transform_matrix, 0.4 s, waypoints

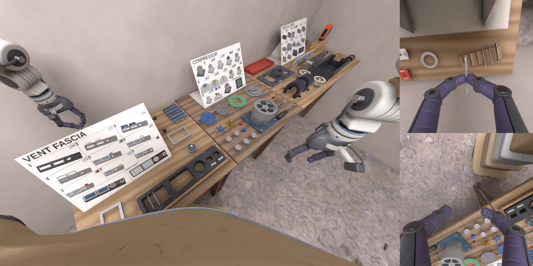R 293 -300 252, 0 0 -100, -9 100 0, 50, tips 0 -34 146, 0 33 147. L 412 560 192, 1 0 -100, -64 77 0, 0, tips 0 7 145, 0 -6 145. Base. Camera 89 7 646, 58 4 -81, 8 -100 0
right matrix: -0.996 -0.091 -0.002 0.293 -0.091 0.996 -0.004 -0.300 0.002 -0.003 -1.000 0.252; gripper: 0.050; thumb: 0.000 -0.034 0.146; index: 0.000 0.033 0.147
left matrix: -0.769 -0.639 0.010 0.412 -0.639 0.769 0.002 0.560 -0.009 -0.004 -1.000 0.192; gripper: 0.000; thumb: 0.000 0.007 0.145; index: 0.000 -0.006 0.145
base: 0.000 0.000 0.000

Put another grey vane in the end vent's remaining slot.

right matrix: -0.996 -0.091 -0.001 0.293 -0.091 0.996 -0.002 -0.301 0.001 -0.001 -1.000 0.252; index: 0.000 0.033 0.146
left matrix: -0.915 -0.403 -0.001 0.413 -0.403 0.915 0.001 0.504 0.001 0.002 -1.000 0.283; thumb: 0.000 -0.006 0.139; index: 0.000 0.014 0.134
base: 0.000 0.000 0.001
